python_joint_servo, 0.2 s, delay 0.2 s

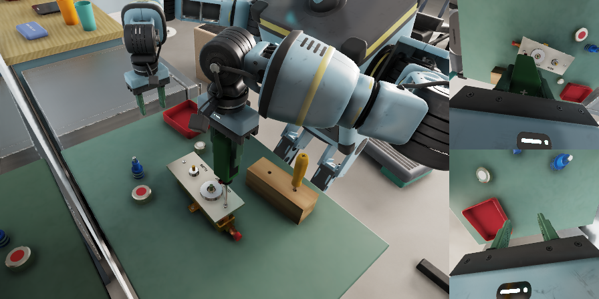R joints 121 49 -92 106 -85 92 -32, 487 -240 997, 0 -1 -100, 100 0 0, 54. L joints 134 30 -92 93 107 -97 70, 502 133 1103, 0 1 -100, 12 -99 -1, 42. Torso joints 430. Base. Camera 767 456 1517, -45 -56 -69, -79 61 2
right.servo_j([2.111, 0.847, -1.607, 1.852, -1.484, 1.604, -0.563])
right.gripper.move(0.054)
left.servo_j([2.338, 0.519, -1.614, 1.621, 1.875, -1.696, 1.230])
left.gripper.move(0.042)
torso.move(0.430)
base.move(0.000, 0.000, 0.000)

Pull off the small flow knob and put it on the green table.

right.servo_j([2.111, 0.845, -1.607, 1.848, -1.484, 1.605, -0.565])
left.servo_j([2.325, 0.522, -1.620, 1.624, 1.872, -1.685, 1.228])
left.gripper.move(0.030)
